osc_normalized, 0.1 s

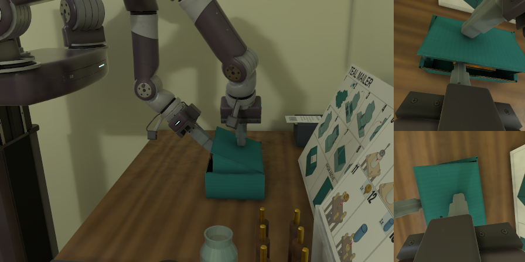R 531 18 905, 0 41 -91, 100 2 1, 0. L 450 26 883, 71 0 -70, 1 -100 1, 0. Base. Camera 565 -874 1225, -16 94 -31, 99 15 -4

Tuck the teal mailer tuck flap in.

[0.000, 0.000, 0.000, 0.000, 0.000, 0.000, 1.00, 0.000, 0.000, 0.000, 0.000, 0.000, 0.000, 1.00, 0.000, 0.000, 0.000]
